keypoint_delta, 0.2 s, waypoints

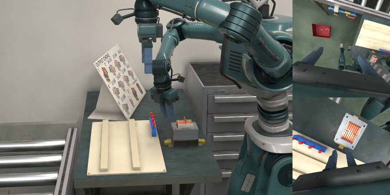R 78 677 1809, 15 98 10, 68 -3 -74, 26. L -2 346 1354, 0 100 0, -7 0 100, 110. Base. Camera 788, 0 31 95, 100 1 0

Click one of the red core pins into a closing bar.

R474500527523497502501498487 L499500501 B499500500
